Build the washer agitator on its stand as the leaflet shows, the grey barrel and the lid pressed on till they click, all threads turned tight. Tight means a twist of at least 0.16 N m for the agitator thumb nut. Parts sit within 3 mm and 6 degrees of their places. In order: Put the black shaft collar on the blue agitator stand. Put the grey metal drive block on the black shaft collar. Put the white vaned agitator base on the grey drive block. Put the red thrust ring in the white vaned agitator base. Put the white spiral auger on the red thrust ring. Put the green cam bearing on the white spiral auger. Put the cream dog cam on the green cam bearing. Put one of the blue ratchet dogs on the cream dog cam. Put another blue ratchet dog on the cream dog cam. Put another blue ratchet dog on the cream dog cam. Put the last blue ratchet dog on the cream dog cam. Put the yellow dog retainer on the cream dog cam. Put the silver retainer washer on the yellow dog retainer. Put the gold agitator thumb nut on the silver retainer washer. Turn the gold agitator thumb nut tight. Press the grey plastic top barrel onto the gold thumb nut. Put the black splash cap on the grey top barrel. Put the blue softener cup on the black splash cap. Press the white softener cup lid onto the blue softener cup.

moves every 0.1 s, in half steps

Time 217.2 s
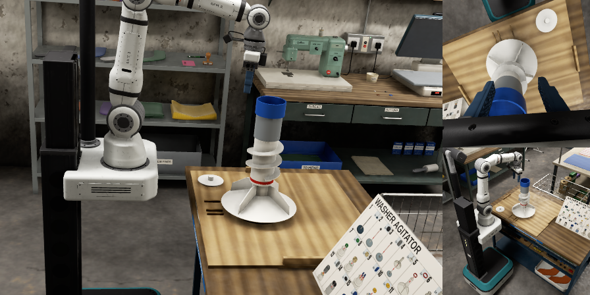C522 R531627683495600500514501599059e442555681

R437600570503502508500
R448606570503502508500
R455610568501502507500
R461614565501502507500
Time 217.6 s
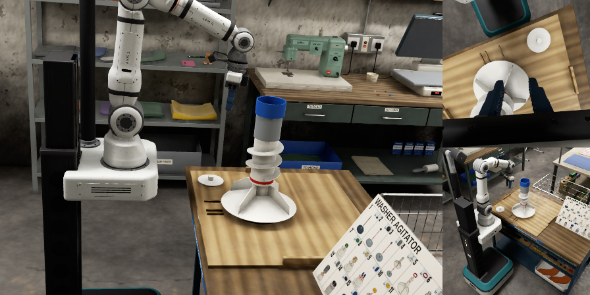C522 R519649697490600501516501599036e440555682

R468618564503502508500
R475620560504502507500
R480624557503502506500
R482626552503502506500
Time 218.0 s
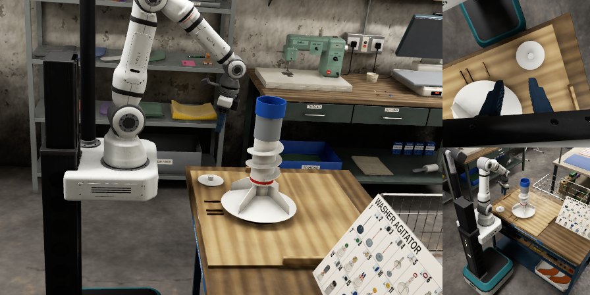C522 R513674710485599502517501599036e454557687

R486628548501502507500
R492630542503502506500
R496632535503502506500
R499618524
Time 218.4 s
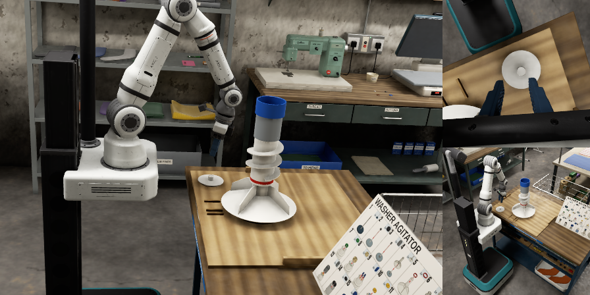C522 R510701719480598503518501598036e476565698

R500590514501500501500
R500556506
R499530501
R500512500
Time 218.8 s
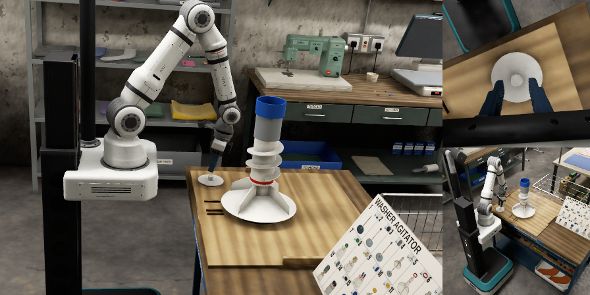C522 R510715720479598504518500598036e488573704

R500504500
R500500500
hold
hold
R500506500
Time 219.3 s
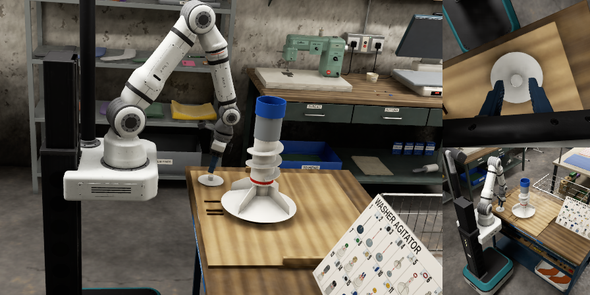C522 R510716720479598504518500598036e489573704

R500516500
R500530500
R501536501
R500534500
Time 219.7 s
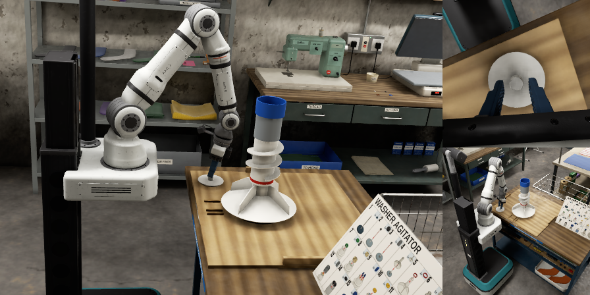C522 R510721720479598504518500598036e493577706

R500526500
R499516499
R500508500500500500471
hold
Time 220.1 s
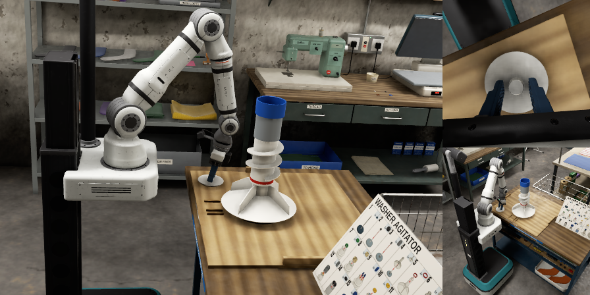C522 R510725720479598504518500598032e496579707

hold
hold
hold
hold
R500498500
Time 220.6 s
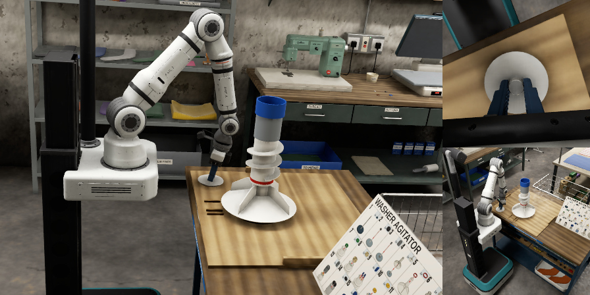C522 R510725721479598504518500598020e496580707

R500490500
R500474500
R501436499
R504398496
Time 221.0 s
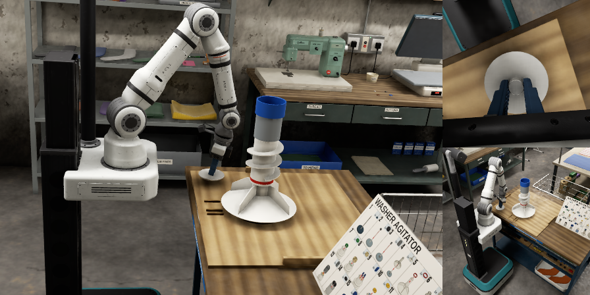C522 R511716720479598504518500598020e491575705

R507374490
R510366484
R515364482
R517366477
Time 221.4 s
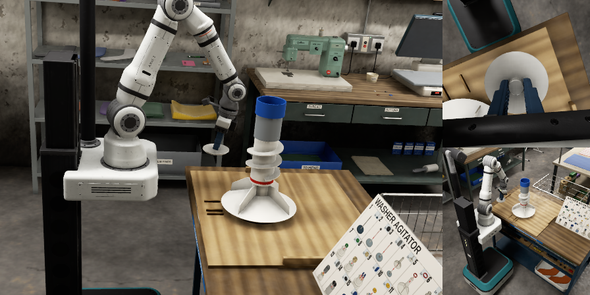C522 R513689717480598504518500598020e471562694

R521368473
R525370469
R528370466
R531372463
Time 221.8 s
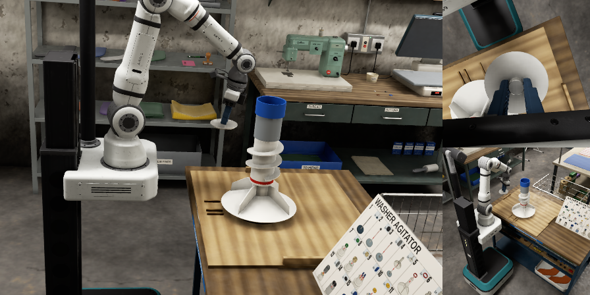C522 R518662711480598504519500598020e455557687

R534374460
R538376456
R542380449
R546384445
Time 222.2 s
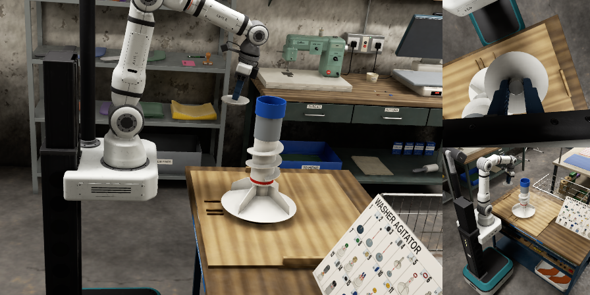C522 R526636701480598504519500598020e450556683

R552390439
R558398430
R566414419
R573434412
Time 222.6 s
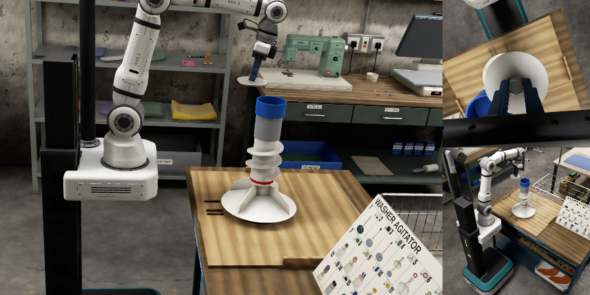C522 R538616686479598504519500598020e456557682

R577474408
R573514412
R553540435
R531544463
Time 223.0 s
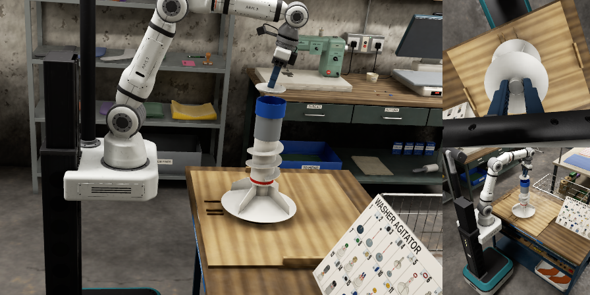C522 R551619671479598504519500598020e470561678

R511532486
R504518496
R501512499
R501508499
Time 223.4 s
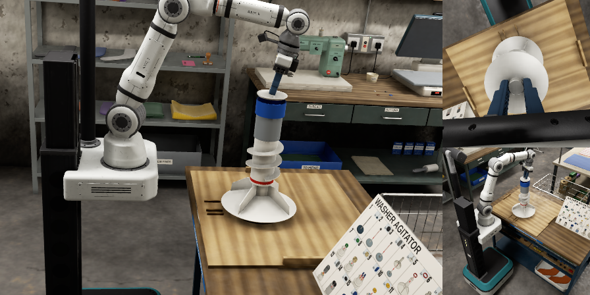C522 R552623670479598504519500598020e472562677

R500504500
hold
R500500500
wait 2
R500500500
R500504500
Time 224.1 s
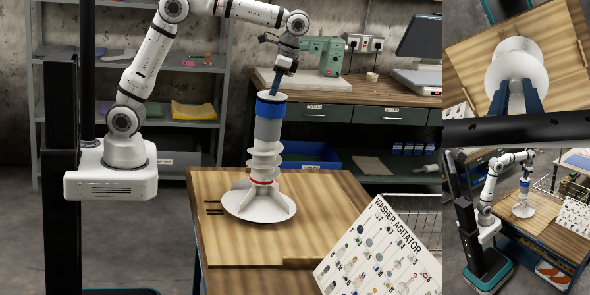C522 R552623670479598504519500598020e472562677

R500508500
R500510500
R500510500
R500512500
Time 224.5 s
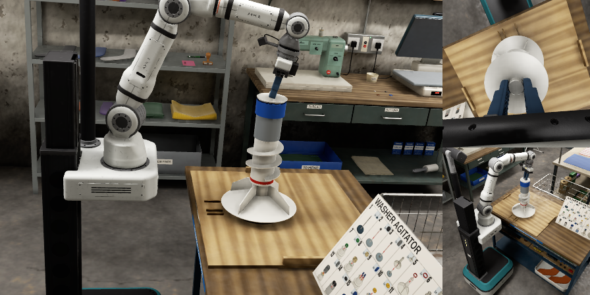C522 R552626670479598504519500598020e472562677

R500510500
hold
hold
R500500500
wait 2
R500504500
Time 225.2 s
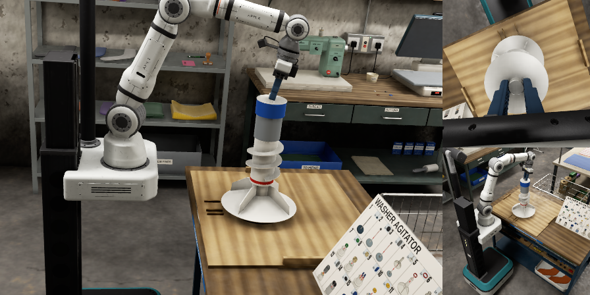C522 R552627670479598504519500598020e473562677

R500508500
R501512501
R501516501
R503522500
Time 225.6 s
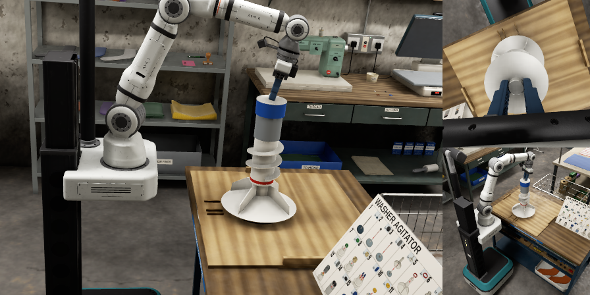C522 R552627670479598504519500598020e473562677

R503524500
hold
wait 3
R503516500
R501508501
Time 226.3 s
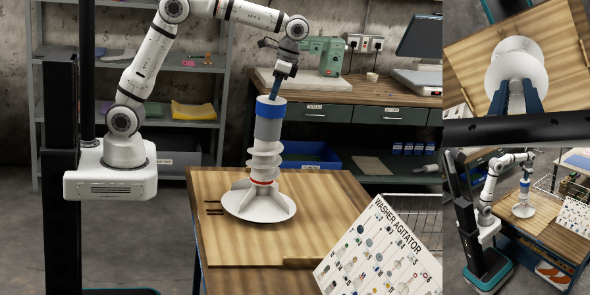C522 R552627670479598504519500598020e473562677

R500504500
R500500500
hold
R501500499
hold
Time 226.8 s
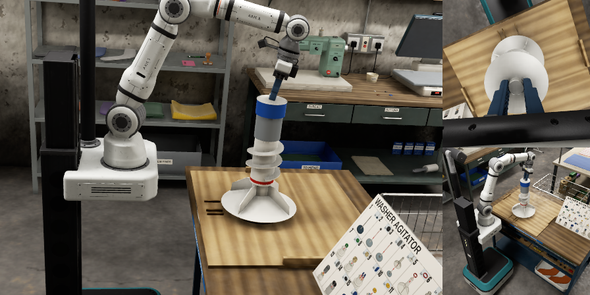C522 R553627670479598504519500598020e473562677

hold
R500500500500500500511
hold
hold
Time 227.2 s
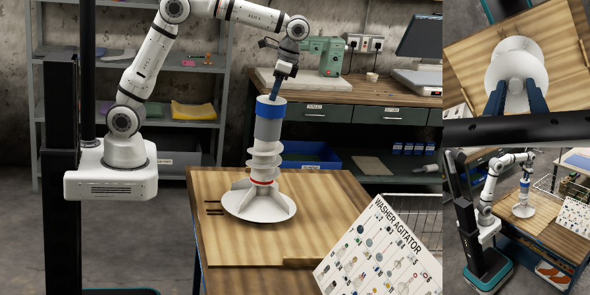C522 R553627670479598504519500598031e473562677

hold
R500498500
R500492500
R500484500
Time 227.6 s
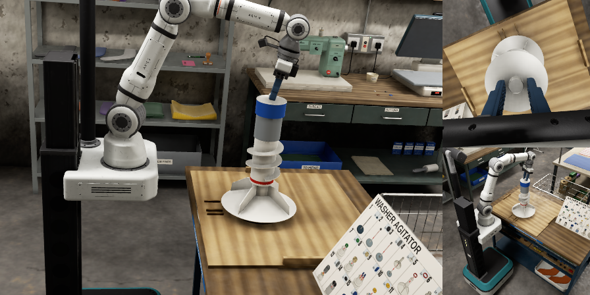C522 R553626670479598504519500598031e473562677

R497466500
R492454500500500500509
R466452503
R436458505
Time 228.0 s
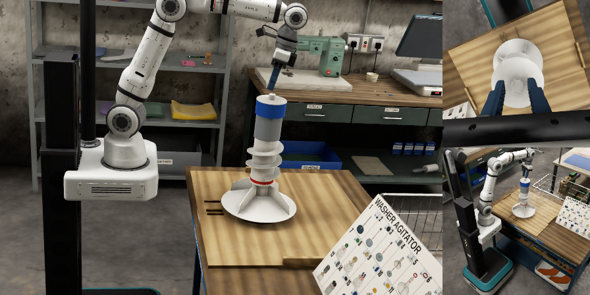C522 R548617670479598504519500598037e470561677

R411468508
R401476509
R411484508
R429488506
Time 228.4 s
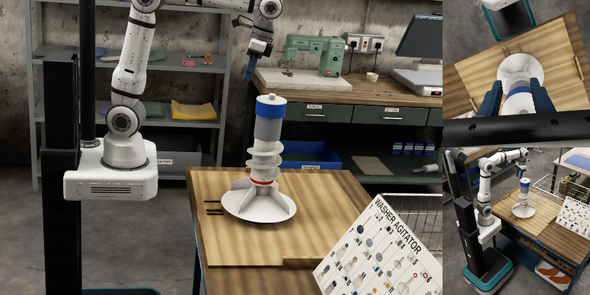C522 R529613672480598504519500598040e451556679

R458494503
R479496502
hold
hold
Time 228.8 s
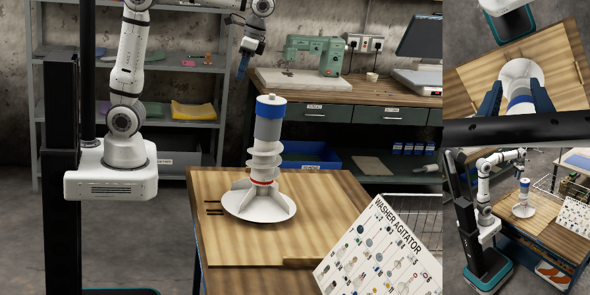C522 R525612672479598504519500598040e445555680

R500500500
hold
hold
hold
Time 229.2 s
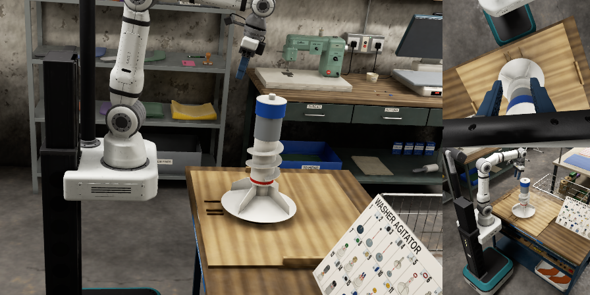C522 R525612672479598504519500598040e445555680

hold
hold
hold
hold
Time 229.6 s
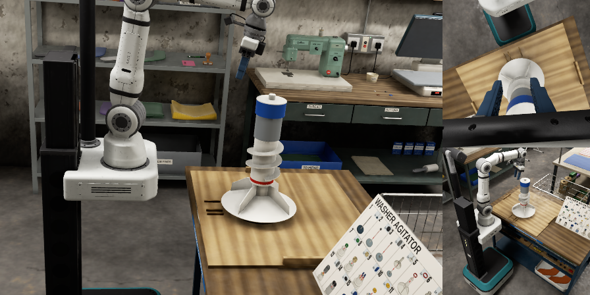C522 R525612672479598504519500598040e445555680

done
